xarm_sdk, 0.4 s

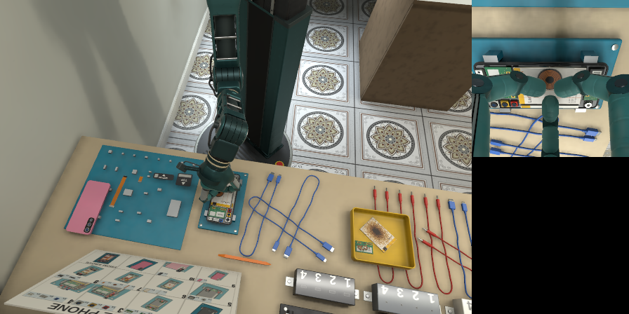R 368 289 47, 0 0 -100, -99 -15 0, 11, tips 0 -14 137, 12 7 136, -12 7 136. Base. Camera 546 582 860, -31 -37 -88, -75 67 -1
arm.set_servo_cartesian([367.9, 288.7, 47.4, 179.8, 0.1, -81.6])
arm.set_gripper_position(63)
arm.move_thumb(0.0, -14.4, 136.6)
arm.move_index(11.7, 6.8, 136.2)
arm.move_middle(-11.6, 6.7, 136.2)
base.move(0.0, 0.0, 0.0)

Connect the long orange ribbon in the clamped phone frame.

arm.set_servo_cartesian([368.8, 288.6, 51.3, 179.7, 0.1, -81.6])
arm.set_gripper_position(68)
arm.move_thumb(0.0, -14.7, 136.8)
arm.move_index(12.1, 7.2, 136.5)
arm.move_middle(-11.9, 7.2, 136.5)
